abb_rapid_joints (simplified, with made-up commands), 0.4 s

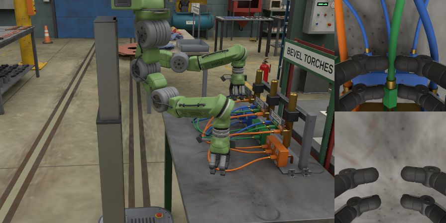R joints 57 -19 61 65 133 132 12, 300 -528 86, 4 -2 -100, 45 89 0, 23, tips 18 -19 131, 18 19 131, -18 19 131, -18 -19 131. L joints -14 3 64 41 49 -133 -28, 556 77 153, 4 0 -100, 3 100 0, 3, tips 19 10 129, 18 -8 129, -18 -12 128, -18 14 130. Torso joints 821. Base. Camera -38 -1585 738, 12 93 -36, 99 -13 1
T_ROB_R: MoveAbsJ [57.3,-19.1,60.8,64.6,133.4,131.6,11.7], v10, fine, tool0;
T_ROB_R: g_MoveTo 22.7;
T_ROB_R: Set_thumb [18.1,-19.4,130.5];
T_ROB_R: Set_index [18.4,19.3,130.6];
T_ROB_R: Set_middle [-18.4,19.3,130.8];
T_ROB_R: Set_ring [-18.4,-19.1,130.6];
T_ROB_L: MoveAbsJ [-14.4,2.9,64.1,40.7,48.6,-133.2,-28.2], v10, fine, tool0;
T_ROB_L: g_MoveTo 2.9;
T_ROB_L: Set_thumb [19.1,10.5,129.0];
T_ROB_L: Set_index [18.4,-8.4,129.4];
T_ROB_L: Set_middle [-18.4,-12.2,128.1];
T_ROB_L: Set_ring [-18.4,14.0,129.9];
Set_torso [820.9];
Set_base [0.0,0.0,0.0];

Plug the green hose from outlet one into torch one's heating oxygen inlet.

T_ROB_R: MoveAbsJ [57.1,-18.8,60.6,64.4,133.3,131.6,12.0], v10, fine, tool0;
T_ROB_R: Set_index [18.4,19.6,130.9];
T_ROB_R: Set_middle [-18.4,19.2,130.9];
T_ROB_R: Set_ring [-18.4,-19.0,130.7];
T_ROB_L: MoveAbsJ [-13.9,7.6,60.8,38.4,47.6,-131.5,-29.8], v50, fine, tool0;
T_ROB_L: g_MoveTo 0.0;
T_ROB_L: Set_thumb [18.2,-3.8,119.8];
T_ROB_L: Set_index [18.4,14.6,113.3];
T_ROB_L: Set_middle [-18.4,8.7,115.5];
T_ROB_L: Set_ring [-18.4,-8.3,114.9];
